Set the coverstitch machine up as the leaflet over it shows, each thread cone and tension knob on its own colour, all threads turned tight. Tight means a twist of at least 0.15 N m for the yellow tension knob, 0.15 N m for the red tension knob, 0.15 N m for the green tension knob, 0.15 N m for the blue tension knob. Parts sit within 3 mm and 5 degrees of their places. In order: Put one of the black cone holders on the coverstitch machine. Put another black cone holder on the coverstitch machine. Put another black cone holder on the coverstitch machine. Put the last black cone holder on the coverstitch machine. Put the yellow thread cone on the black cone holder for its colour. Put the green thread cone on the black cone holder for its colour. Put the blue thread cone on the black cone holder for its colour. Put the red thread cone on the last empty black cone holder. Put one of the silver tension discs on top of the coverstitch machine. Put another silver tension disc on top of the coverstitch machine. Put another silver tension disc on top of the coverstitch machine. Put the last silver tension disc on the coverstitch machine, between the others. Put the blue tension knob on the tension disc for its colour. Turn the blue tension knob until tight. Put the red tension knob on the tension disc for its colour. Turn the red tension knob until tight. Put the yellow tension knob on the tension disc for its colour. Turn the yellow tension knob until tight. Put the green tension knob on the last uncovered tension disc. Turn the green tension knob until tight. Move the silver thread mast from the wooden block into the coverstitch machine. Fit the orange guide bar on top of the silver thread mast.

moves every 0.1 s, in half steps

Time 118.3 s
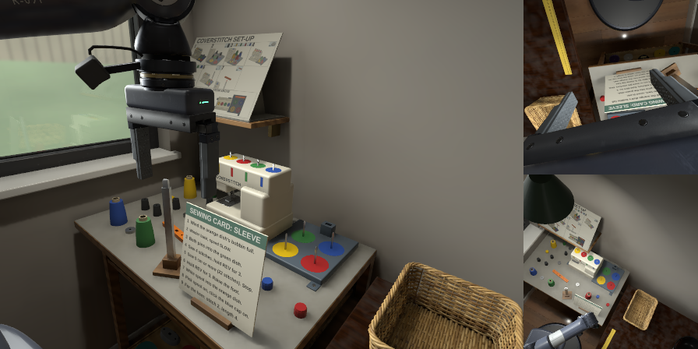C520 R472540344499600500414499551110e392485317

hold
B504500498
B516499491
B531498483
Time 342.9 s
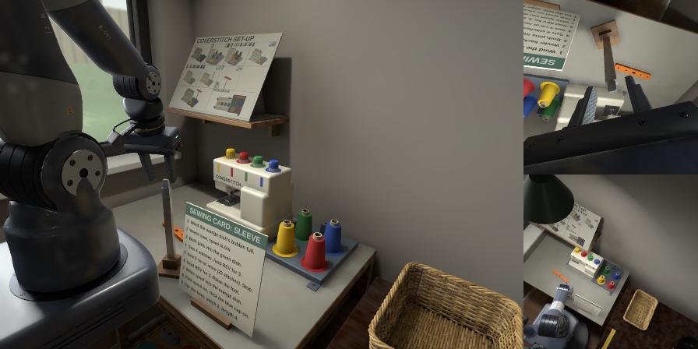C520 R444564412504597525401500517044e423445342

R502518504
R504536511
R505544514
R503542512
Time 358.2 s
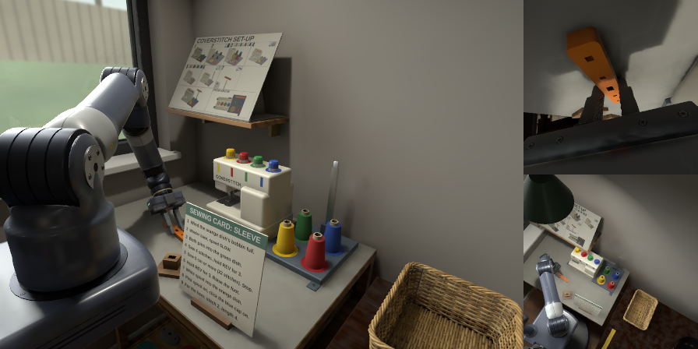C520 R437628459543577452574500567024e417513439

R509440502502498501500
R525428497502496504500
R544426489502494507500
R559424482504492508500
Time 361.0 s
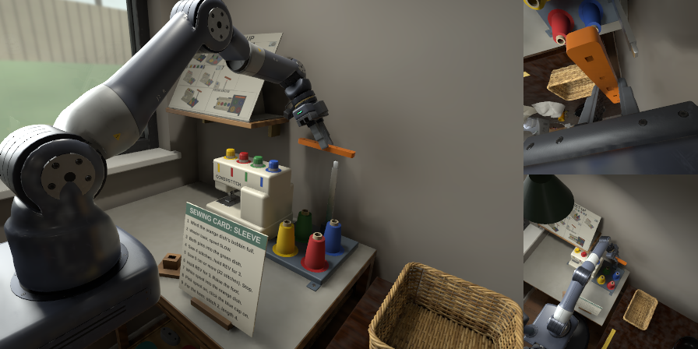C520 R552552453548581466560498580024e472483409

R538528519495508486500
R521538511
R509532505500500497500
R503514500
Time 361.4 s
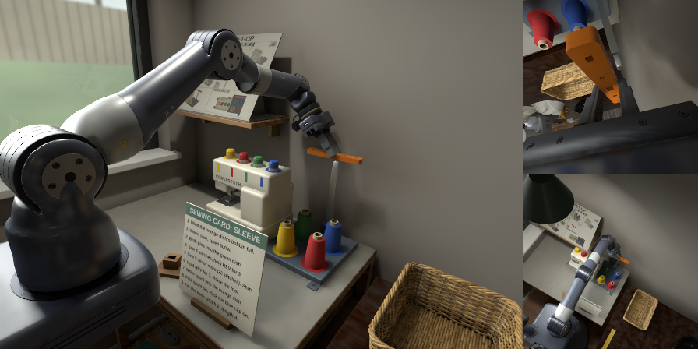C520 R558559456552577462563497578024e476494414

hold
hold
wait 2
R497498498
hold
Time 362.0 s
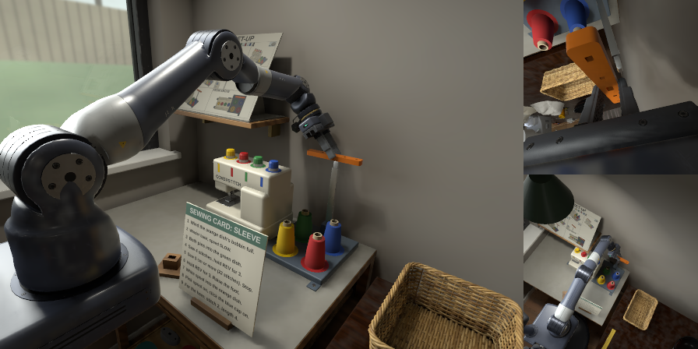C520 R558559456552577462563496578024e476493414

hold
hold
R501500498
R506500502
R506500505
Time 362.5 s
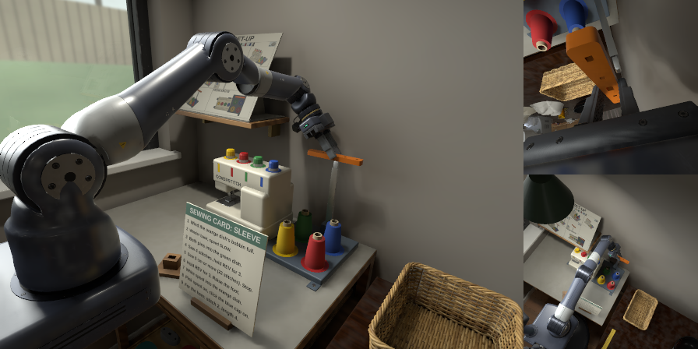C520 R559560457552577462563496578024e476494414

R506500505
R508498506
R508498506
R508500506
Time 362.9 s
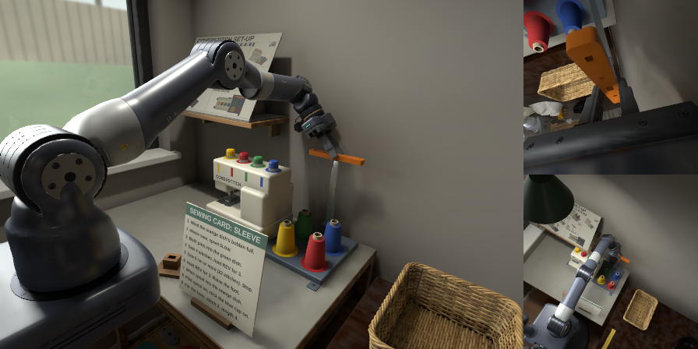C520 R560560459552577462563496578024e478498416

R508500503
R506500502
R502504501
R500508500
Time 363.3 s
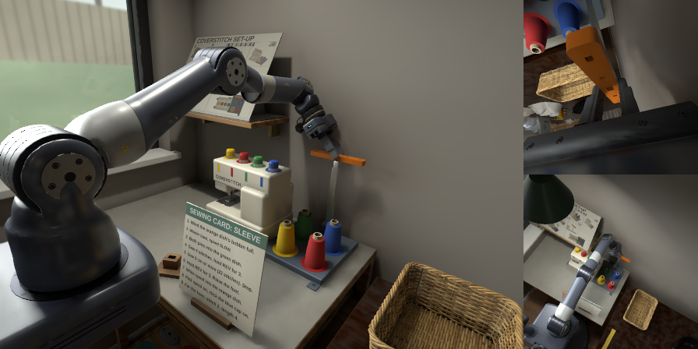C520 R561560460552577462563496578024e479501416

R501510498
R500510497
R500510497
R498510499
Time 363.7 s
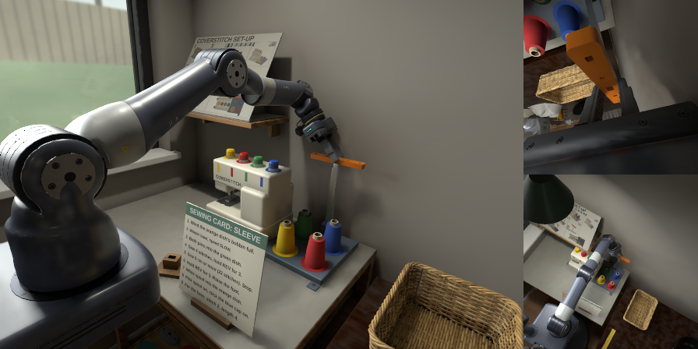C520 R562563460552577462563496578024e479502417

R498510499
R500510497
R500510497
R500510497
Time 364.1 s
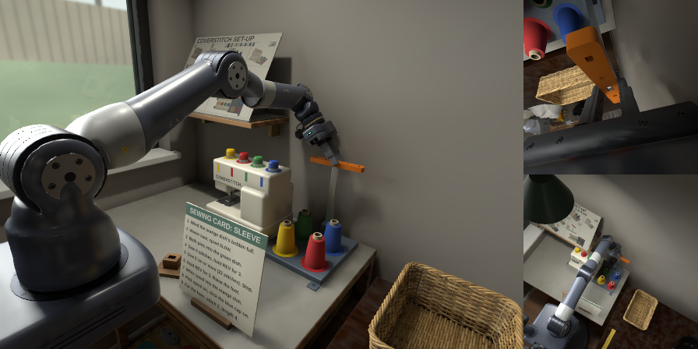C520 R562566460552577462563496578024e479503417

R498508499
R498506499
hold
R500502497
hold
hold
R500498497
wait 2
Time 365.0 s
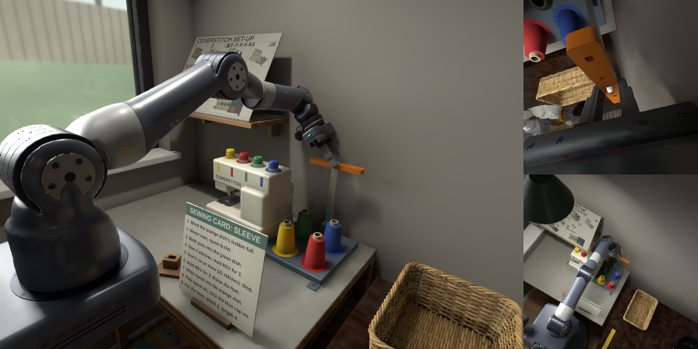C520 R561567460552577462563496578024e479503417

hold
R498498499500500500520
hold
hold
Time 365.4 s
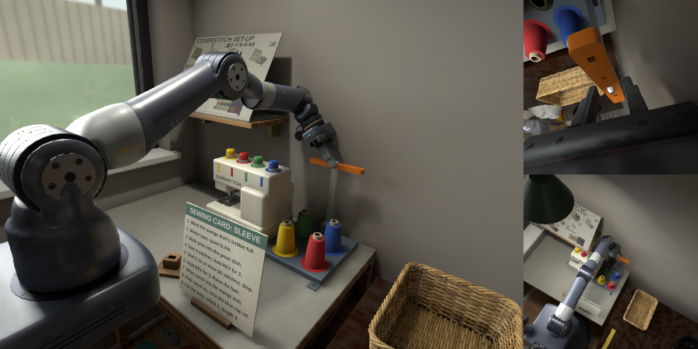C520 R561567460552577462563497578042e479503417

R500498497
R500494497
R494476498
R487458497
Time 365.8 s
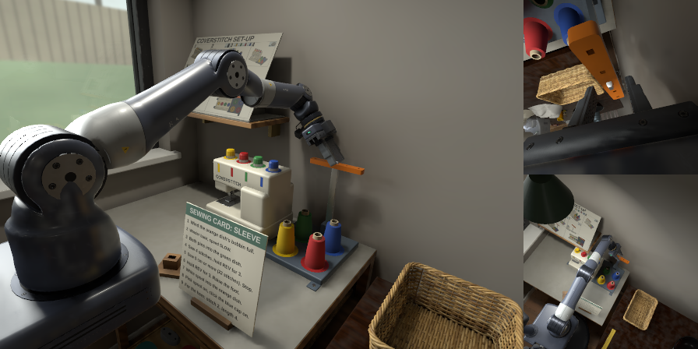C520 R561564460552577462563496578044e479502417

R479452489
R471456475
R458464453
R447474434
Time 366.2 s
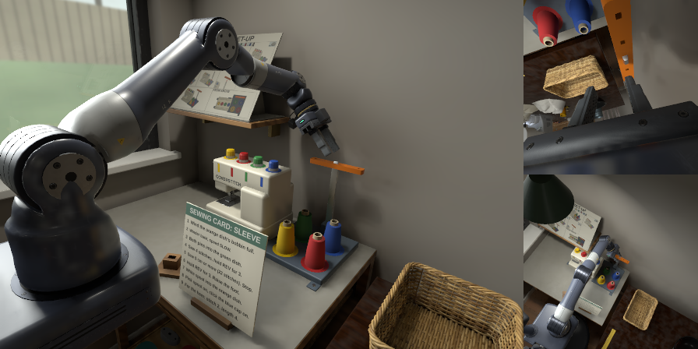C520 R553555453552576462563496578044e474488412

R441482422
R439488418
R436492416
R441494419
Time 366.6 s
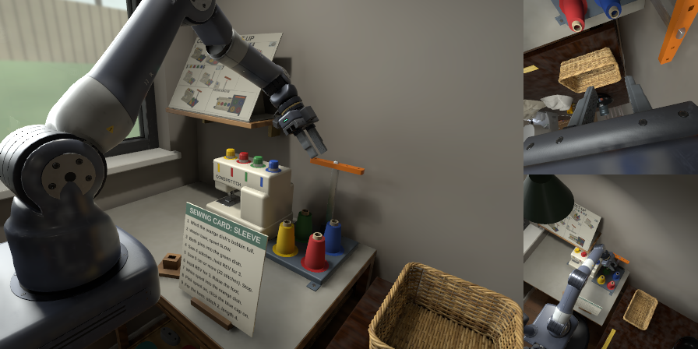C520 R542553437552576462563496578044e464469400

R452496435
R465498453
R482498474500500500500
hold
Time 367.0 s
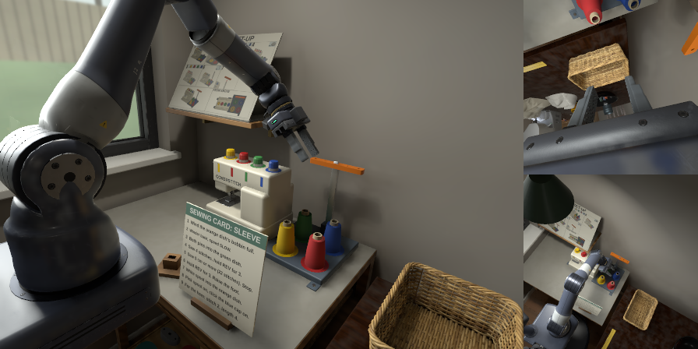C520 R534552427552576462562496578044e459462392

hold
hold
R498500499
hold
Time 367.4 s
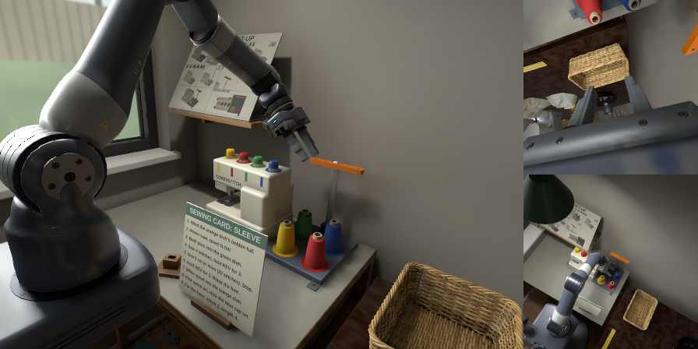C520 R534552427552577462563496578044e459462393

hold
hold
hold
hold
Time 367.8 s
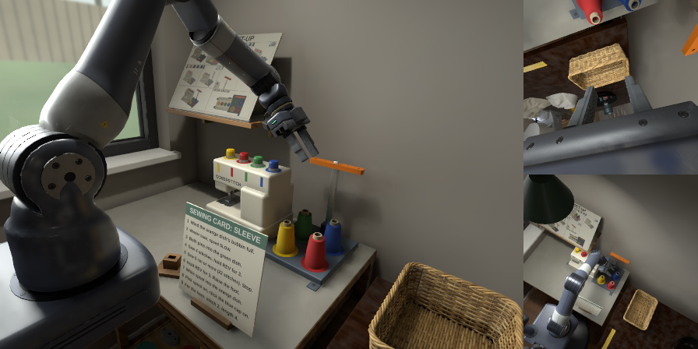C520 R534552427552576462563496578044e459462393

hold
hold
hold
hold
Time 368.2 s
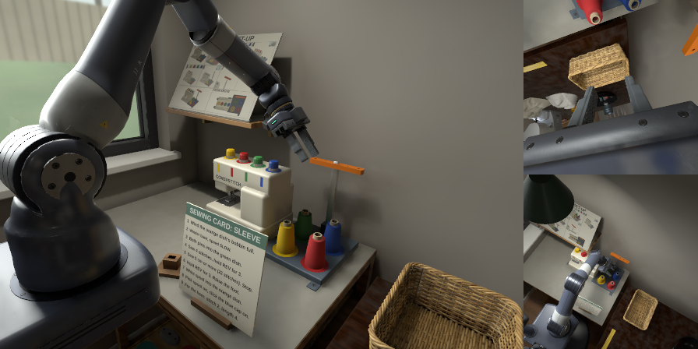C520 R534552427552576462563496578044e459462393

done
